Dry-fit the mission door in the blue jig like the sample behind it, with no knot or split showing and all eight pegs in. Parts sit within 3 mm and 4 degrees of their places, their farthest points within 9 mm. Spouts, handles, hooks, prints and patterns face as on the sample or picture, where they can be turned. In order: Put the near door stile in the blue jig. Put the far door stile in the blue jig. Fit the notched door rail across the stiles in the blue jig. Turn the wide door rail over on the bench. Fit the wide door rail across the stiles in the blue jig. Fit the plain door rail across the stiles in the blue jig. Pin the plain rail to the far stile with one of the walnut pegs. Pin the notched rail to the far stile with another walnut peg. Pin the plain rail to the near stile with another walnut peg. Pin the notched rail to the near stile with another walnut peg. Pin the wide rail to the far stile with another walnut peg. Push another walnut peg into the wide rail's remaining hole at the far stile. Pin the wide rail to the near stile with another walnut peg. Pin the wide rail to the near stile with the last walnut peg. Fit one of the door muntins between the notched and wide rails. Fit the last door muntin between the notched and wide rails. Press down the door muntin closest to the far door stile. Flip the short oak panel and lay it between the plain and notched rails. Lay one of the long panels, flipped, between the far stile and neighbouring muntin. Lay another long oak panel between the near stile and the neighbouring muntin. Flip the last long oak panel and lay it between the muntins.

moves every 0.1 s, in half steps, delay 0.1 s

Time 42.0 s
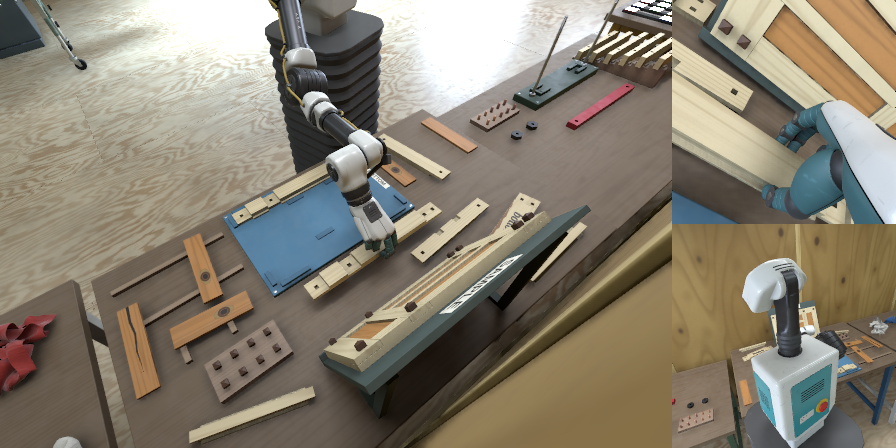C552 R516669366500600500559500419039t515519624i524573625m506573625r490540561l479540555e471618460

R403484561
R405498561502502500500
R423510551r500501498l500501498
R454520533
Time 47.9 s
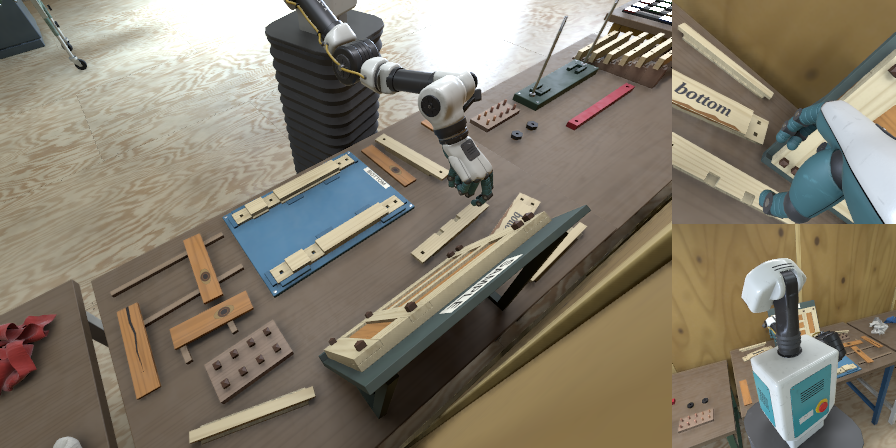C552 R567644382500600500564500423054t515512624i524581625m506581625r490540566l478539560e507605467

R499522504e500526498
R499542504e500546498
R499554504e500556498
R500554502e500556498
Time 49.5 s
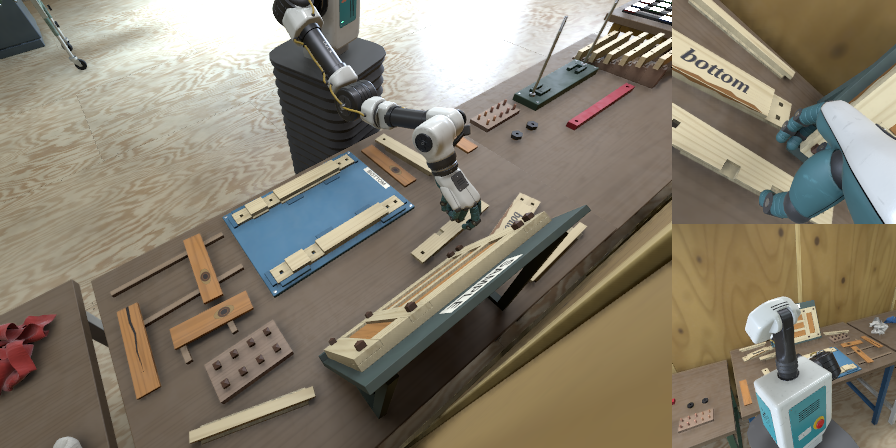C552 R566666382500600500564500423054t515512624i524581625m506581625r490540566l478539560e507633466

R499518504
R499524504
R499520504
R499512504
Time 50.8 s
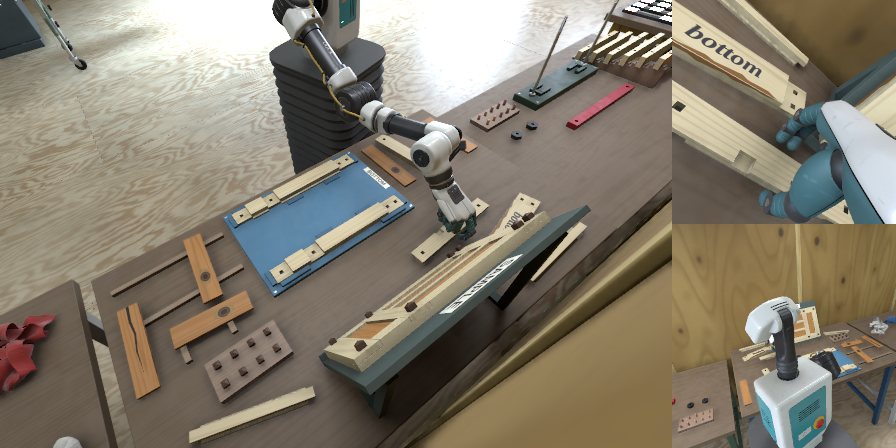C552 R566678382500600500564500423054t515512624i524581625m506581625r490540566l478539560e506635467

R499510504
hold
hold
Rt500505500i500495500m500495500
hold
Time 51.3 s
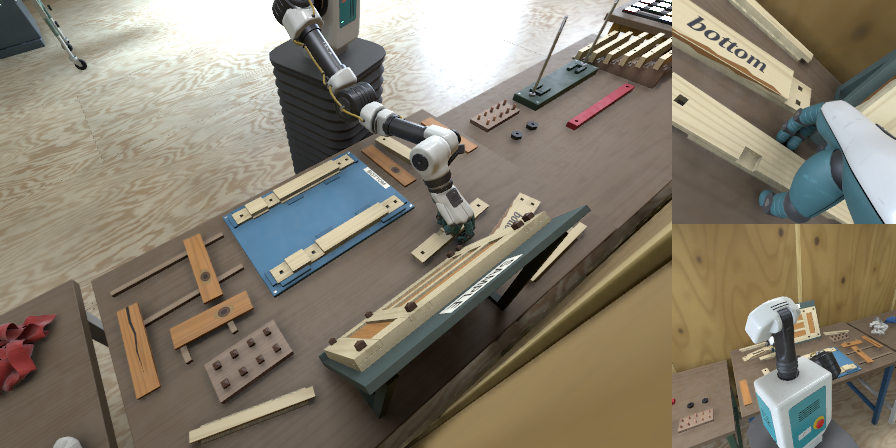C552 R566680383500600500564500423052t515513624i524580625m506580625r490540566l478539560e506635467

Rt500505500i500495500m500495500
Rt500504500i500495500m500495500
Rt500504500i500495500m500495500
Ri500495500m500495500
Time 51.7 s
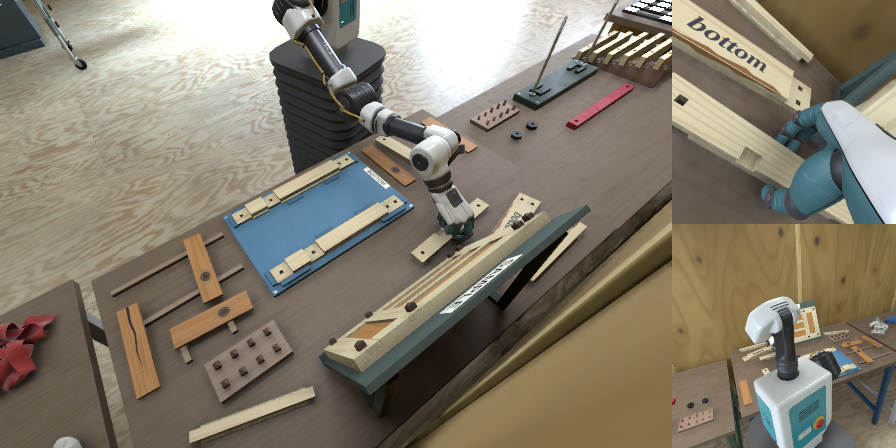C552 R566680383500600500564500423041t516518624i524574625m506574625r490540566l478539560e506635467

Rt499504500i500495500m500495500
Rt499499500i500498500m500499500
Rt500507499i500497499m500497499l501500499
Rt501515497i499494499m500494498r500500497l501500497
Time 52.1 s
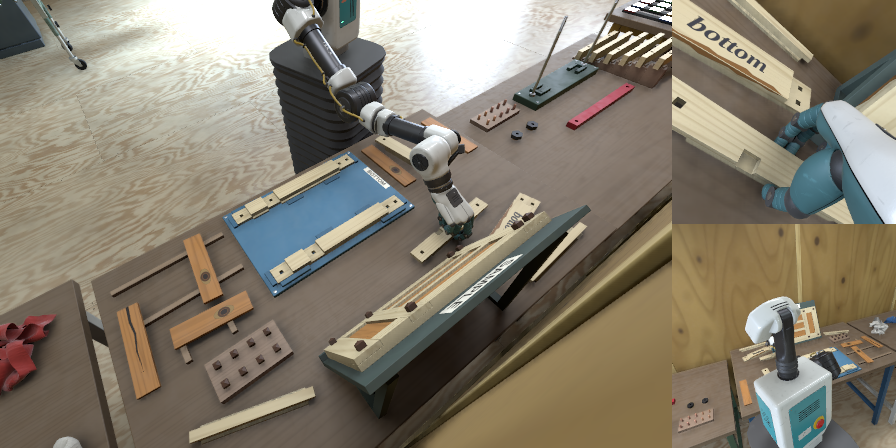C552 R566680383500600500564500423037t515519624i524571625m506571626r490540566l478539560e506635467

R500494502t502522495i499492498m500491497
R500482502i499491498r500500497
R500468502t502521495i499489497m499489496r500500497l501501497
R499460504
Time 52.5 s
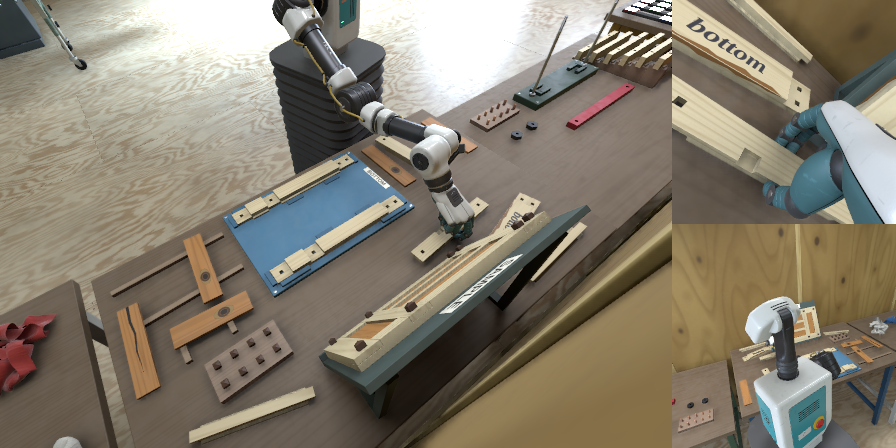C552 R566679382500600500564500423034t515521624i524570625m507571625r490540563l479539557e506635467

R499462504r500500497
R499474504i499490498m500490497r500501497l500500498
hold
Rr500501497l500500498
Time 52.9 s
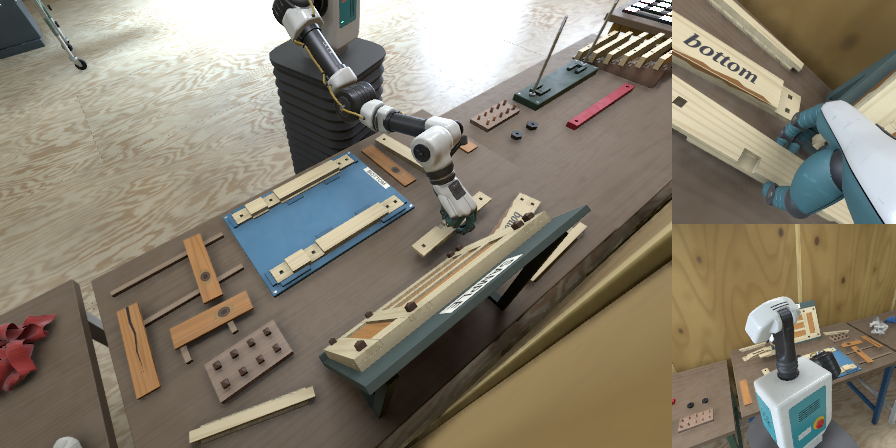C552 R566673383500600500564500423034t515521624i524570625m506570625r490541559l479540554e506634467

hold
hold
R500490502r500501499l500501499
R500474502e500474498
R500454502e500454500
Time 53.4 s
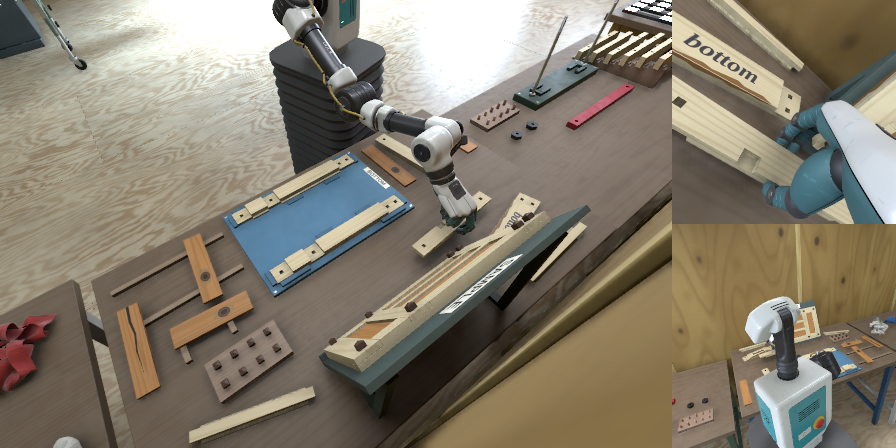C552 R566673382500600500564500423034t515521624i524570625m507570625r490542557l479541552e506634466

R502438502498500498500r499501499l500501499e500438500
R499442506e500438500
R499450506500500500500e502436500
R499460504e502436500
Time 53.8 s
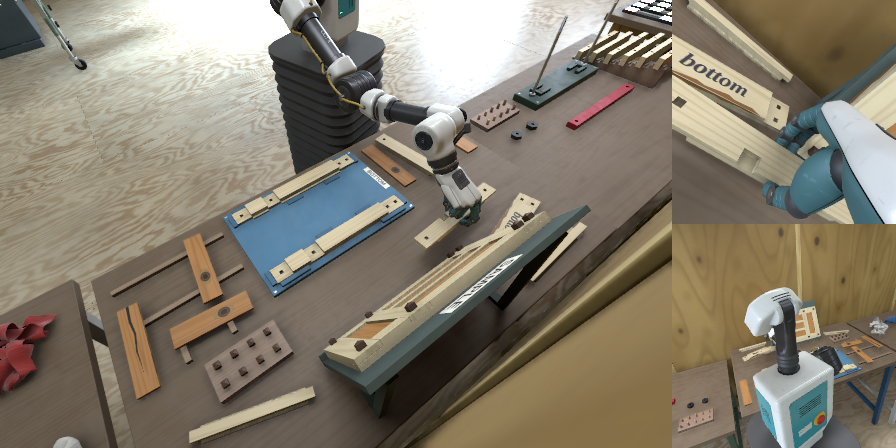C552 R567663382501600500564499423034t515521624i524570625m507570625r490543556l478542551e506625467

R500476502e502448500
R499490504
hold
hold
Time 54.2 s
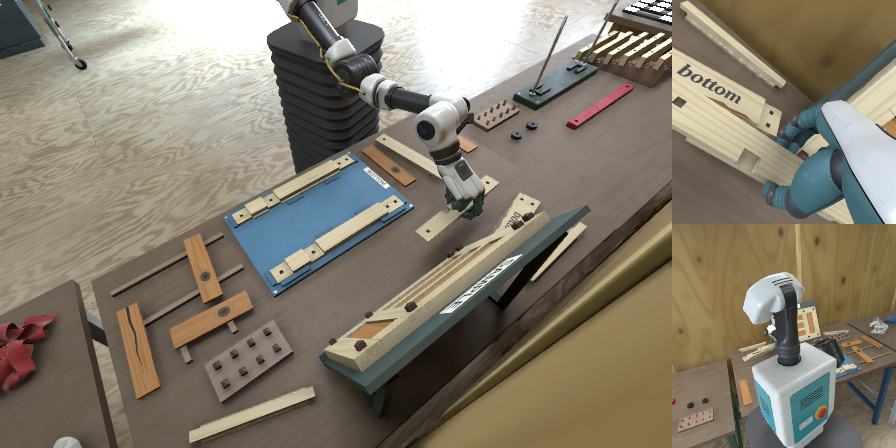C552 R567658382500600500564500423034t515521624i524570625m507570625r490543556l478542551e506615467

hold
hold
R483494504500508500500
R464496504500516500500
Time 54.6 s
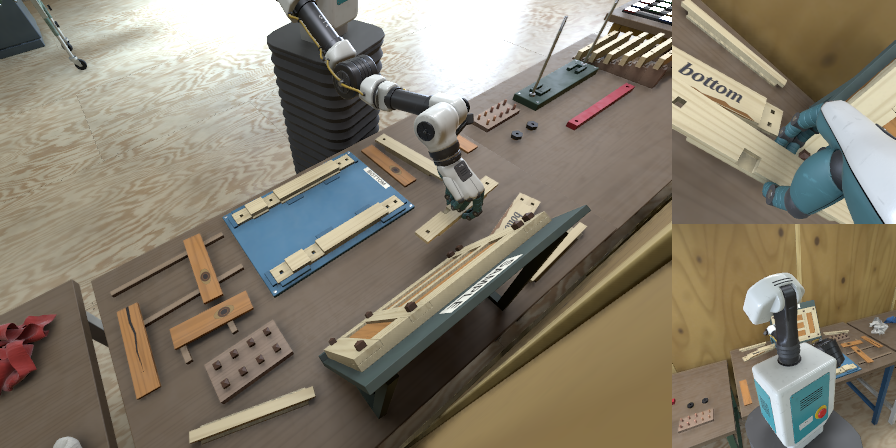C552 R567659383500600500564500423034t515521624i524570625m507570625r490543556l478542551e506616467

R433500506500528500500
R410500507500538500500
R389504513500548500500
R377504512500552500500
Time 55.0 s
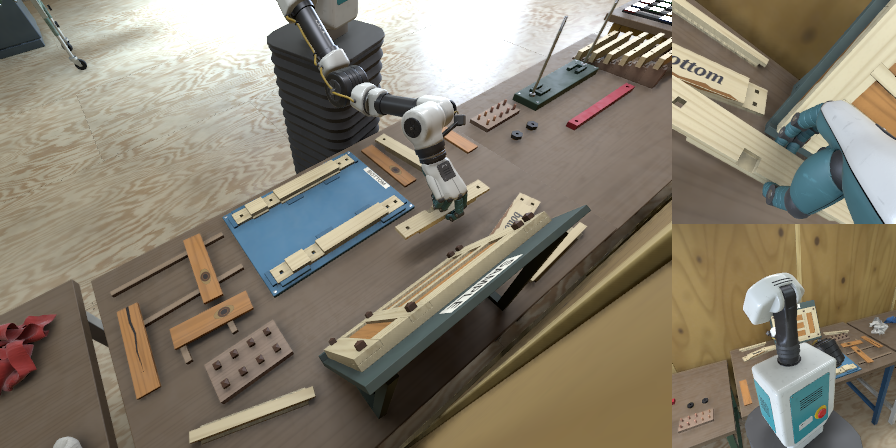C552 R555659383500600500550500413034t515521624i524570625m507570625r490543556l478542551e499625470

R370504513502556500500
R371504511502556500500
R370504513500556500500
R370506513500556502500
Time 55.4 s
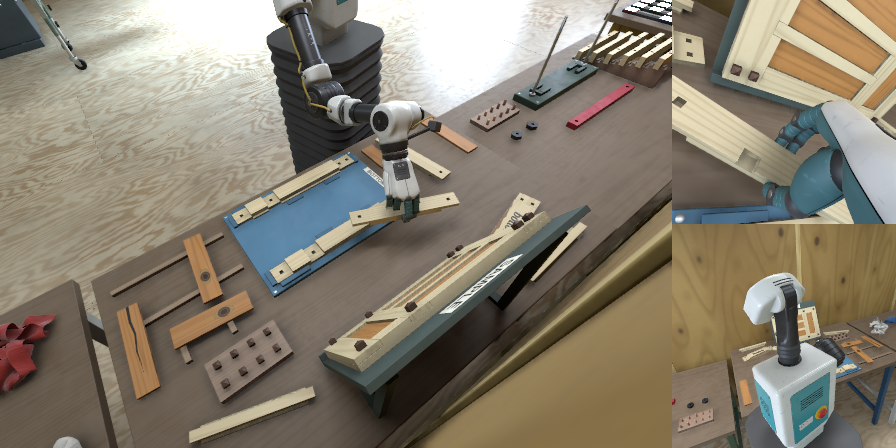C552 R530661385501600500515500401034t515521624i524570625m507570625r490543556l478542551e482636472

R368504512500558502500
R368504512502558500500
R368504512502558500500
R368504512502556500500
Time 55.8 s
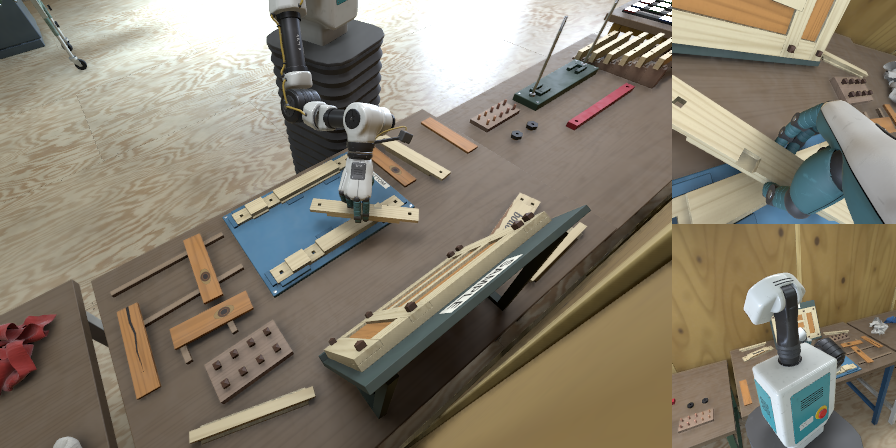C552 R501663387501600499472500404034t515521624i524570625m507570625r490543556l478542551e459639472

R368504512500558502500
R368504512500558502500
R372504513500556500500
R381504511502552500500
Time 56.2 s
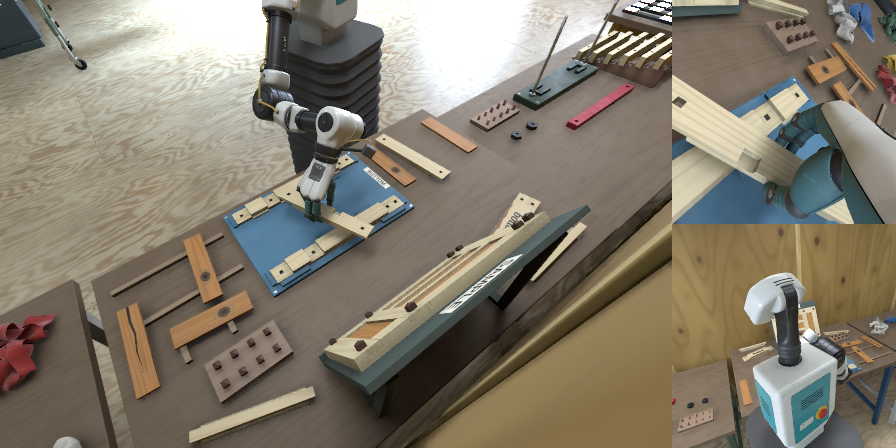C552 R479664388501600499442500419034t515521624i524570625m507570625r490543556l478542551e443635471

R406506510502542500500
R431512507500532502500
R462520506500518502500
R487524503
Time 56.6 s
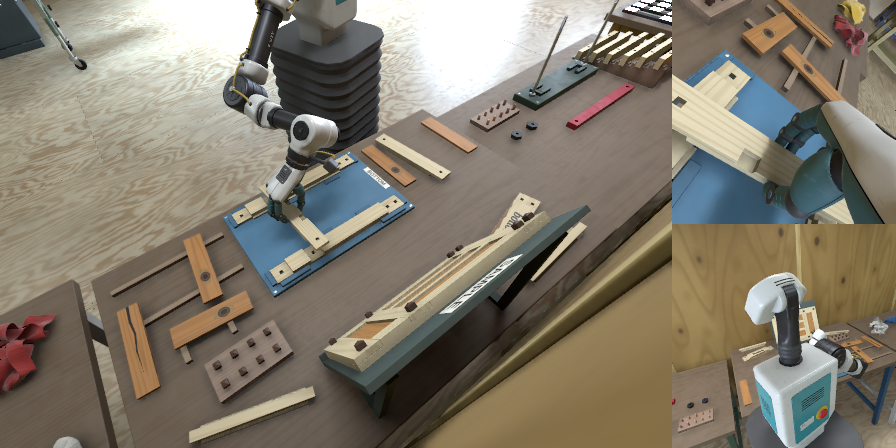C552 R459666390501600499420500440034t515521624i524570625m507570625r490543556l478542551e428626469

R502516502
hold
R502498500
hold
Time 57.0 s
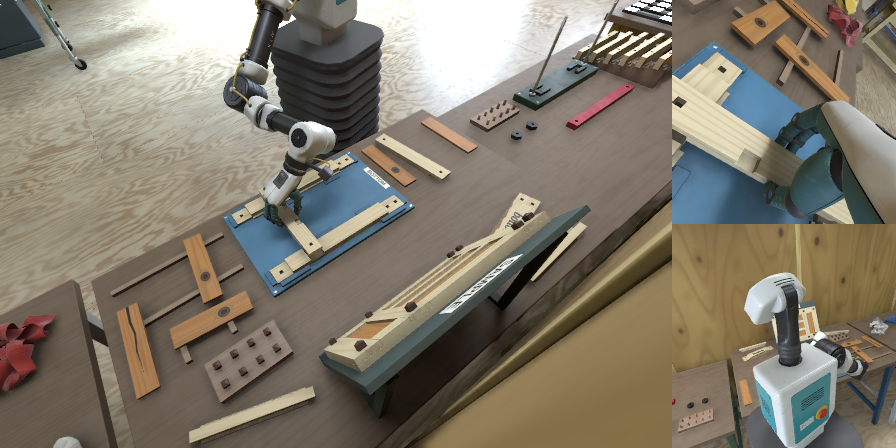C552 R457670390500600499418500442034t515521624i524570625m507570625r490543556l478542551e428627470

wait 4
R502496500
Rt503521495
hold
hold
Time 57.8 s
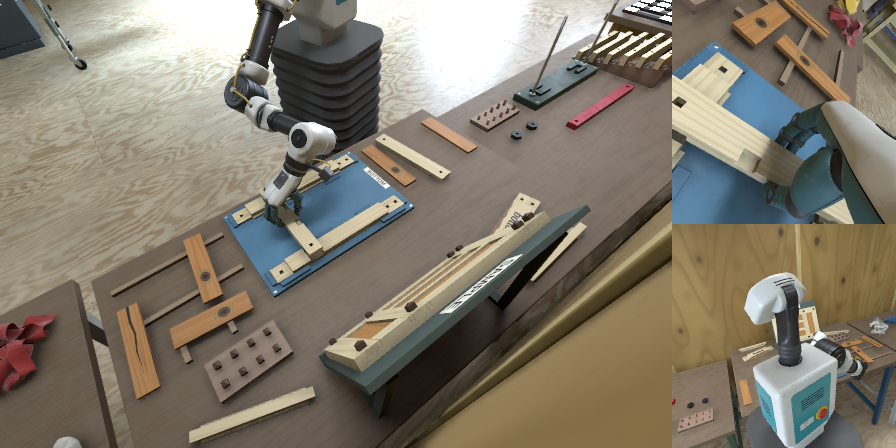C552 R457670390500600499419500442034t516521624i524570625m507570625r490543556l478542551e429627470

R501498504
R501502504498500498500
hold
hold
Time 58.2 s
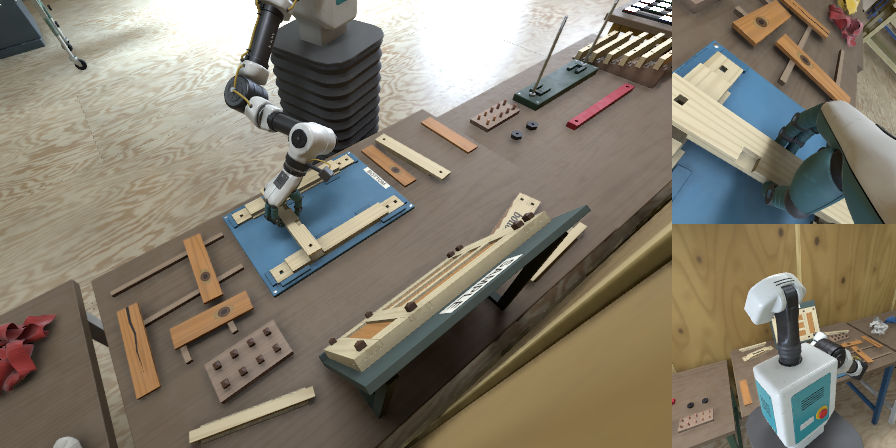C552 R457671390500600499419500442034t517521624i524570625m507570625r490543556l478542551e428627470

hold
R502498502500498500500
R501498504500496500500
R501498504
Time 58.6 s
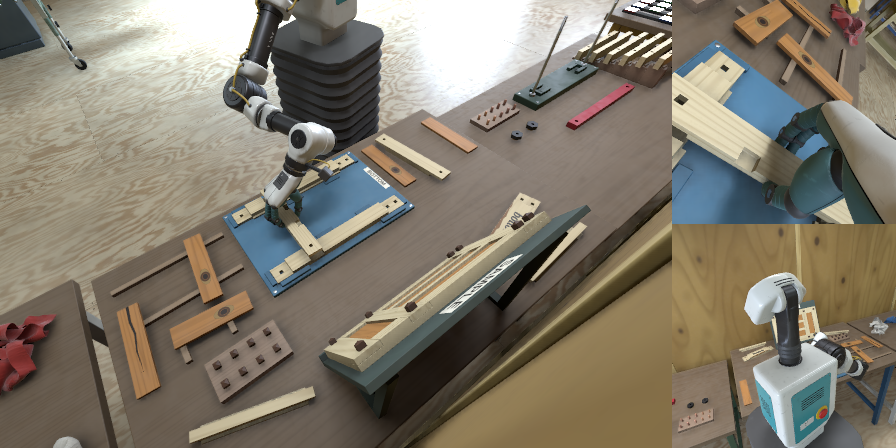C552 R458671390501600499419500441034t517521624i524570625m507570625r490543556l478542551e428627470

R500498502502496502500
R502498502
R502498502500498500500
hold
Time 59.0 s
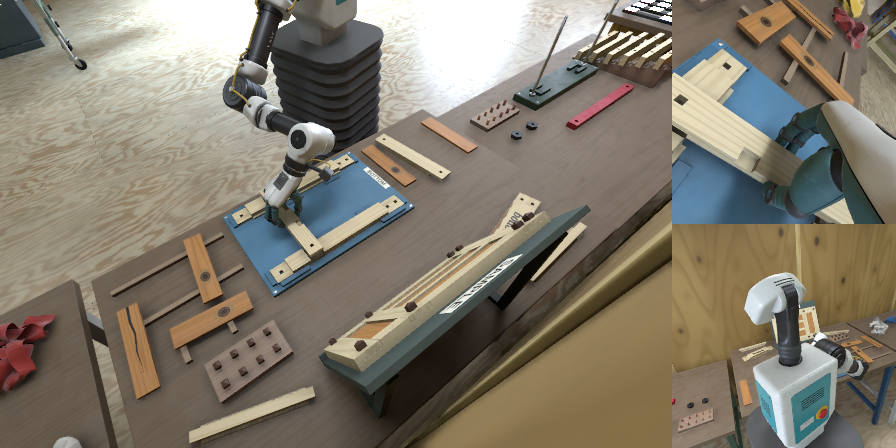C552 R457672391500600499420500439034t517521624i524570625m507570625r490543556l478542551e427627471

Rt501521495
hold
R502500500
R502508500
R502514502
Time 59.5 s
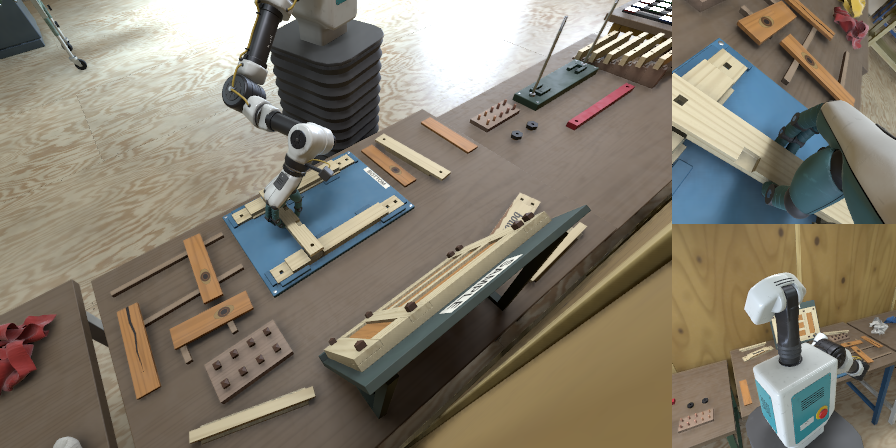C552 R457672390501600499421500439034t516521624i524570625m507570625r490543556l478542551e427628471

R502514502
R500510502
R499510504500502500500
R499508504
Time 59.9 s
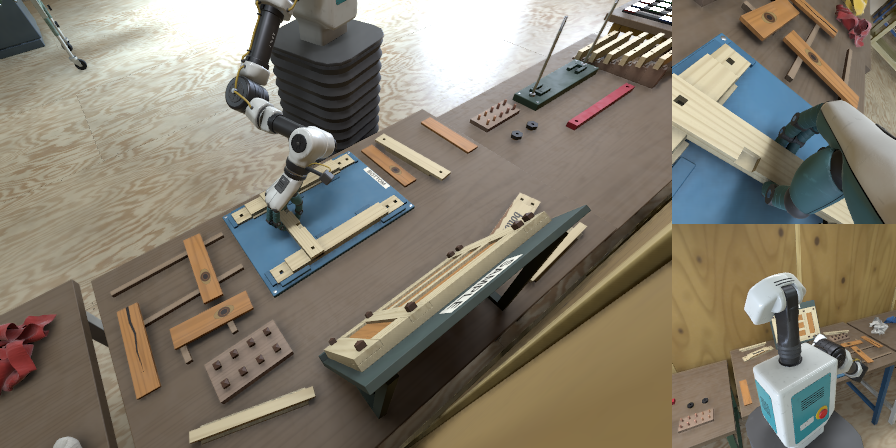C552 R457675390501600499420500440034t516521624i524570625m507570625r490543556l478542551e428629472

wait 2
R499510504
R499512504t500520495
R501514504
R501516504
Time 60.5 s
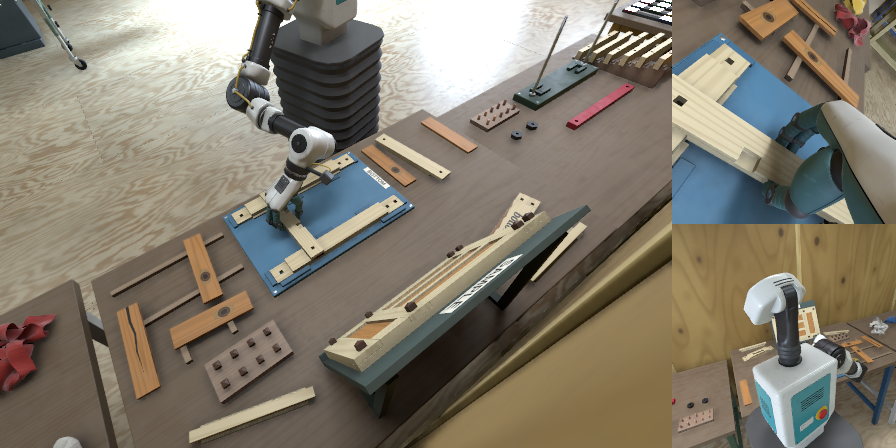C552 R457675390501600498420500440034t516521624i524570625m507570625r490543556l478542551e429629472

hold
hold
hold
R499510504
R499506504
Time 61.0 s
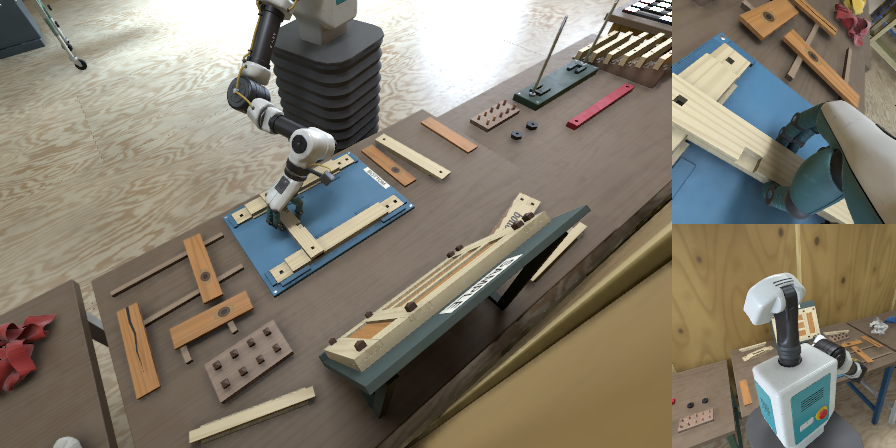C552 R457675390501600498420499440034t516521624i524570625m507570625r490543556l478542551e429630472

R501504504
R501502504
R502498502
R502496502
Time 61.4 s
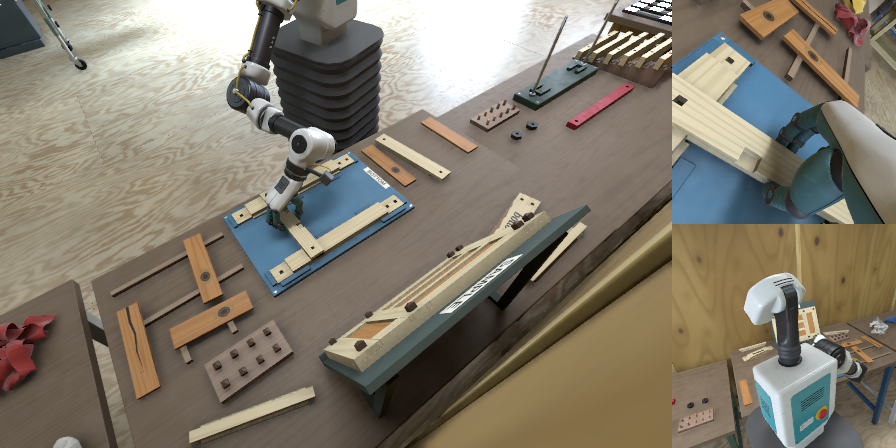C552 R457675390501600499420500440034t516521624i524570625m507570625r490543556l478542551e429629472

R502496502
hold
R501498504
R499500504
R499502504500502500500
hold
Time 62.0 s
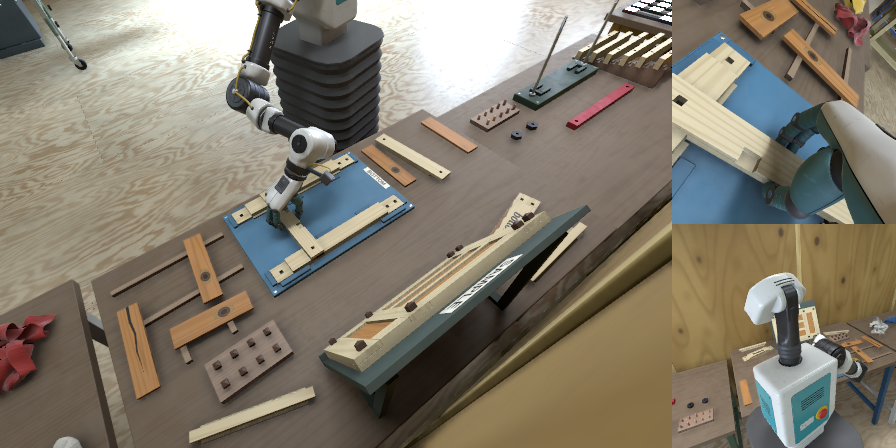C552 R457675390501600499420500440034t516521624i524570625m507570625r490543556l478542551e429629472

hold
R502506502500500500500
R501508504
R501508504
